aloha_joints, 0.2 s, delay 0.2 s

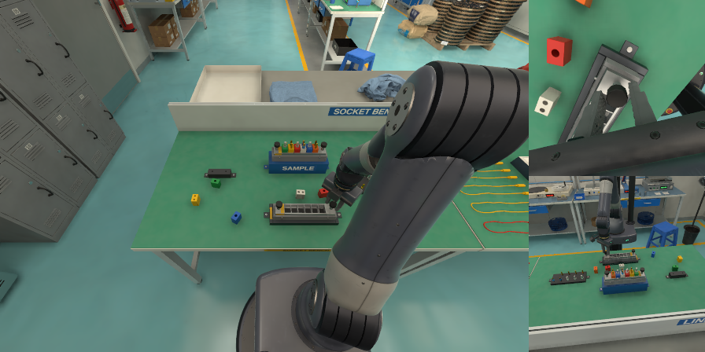R joints 16 27 112 0 41 30, 383 -93 89, -1 0 -100, -72 -70 0, 31. Torso joints 494. Base. Head 0 52. Camera 16 153 713, 62 0 -78, 0 -100 0
[0.282, 0.477, 1.951, 0.001, 0.720, 0.515, 0.29, 0.494, 0.000, 0.000, 0.000, 0.001, 0.900]

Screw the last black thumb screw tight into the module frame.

[0.281, 0.478, 1.951, -0.006, 0.718, -0.385, 0.29, 0.494, 0.000, 0.000, 0.000, 0.001, 0.900]
